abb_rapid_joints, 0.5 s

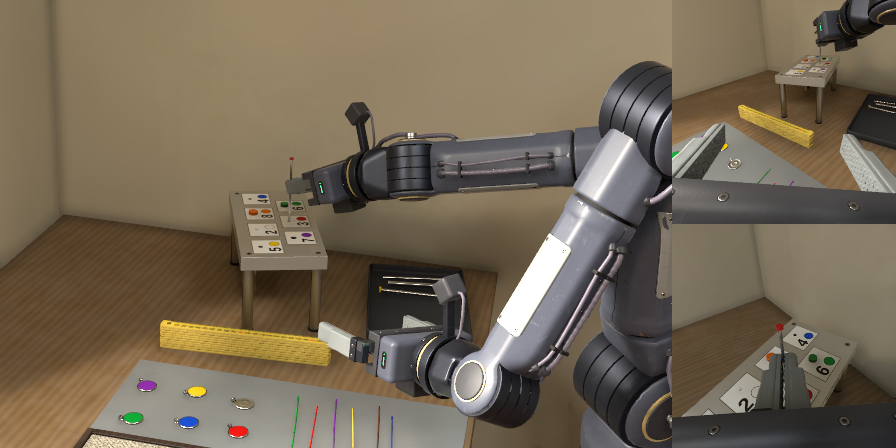R joints -69 70 -48 61 -37 26 74, 644 208 181, 92 8 -37, 9 -100 0, 2. L joints 70 -8 -7 141 84 76 19, 316 375 140, 97 -17 -17, -20 -97 -15, 110. Torso joints 375. Camera -488 1219 760, 66 -64 -39, -68 -73 6
T_ROB_R: MoveAbsJ [-68.9,69.7,-47.8,61.0,-36.7,25.6,74.4], vmax, fine, tool0;
T_ROB_R: g_MoveTo 1.9;
T_ROB_L: MoveAbsJ [70.2,-7.6,-7.2,140.6,84.5,76.2,19.2], vmax, fine, tool0;
T_ROB_L: g_MoveTo 110.0;
Set_torso [374.6];

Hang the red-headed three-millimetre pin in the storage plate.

T_ROB_R: MoveAbsJ [-68.9,70.4,-48.1,61.2,-36.7,25.1,75.0], vmax, fine, tool0;
T_ROB_R: g_MoveTo 0.0;
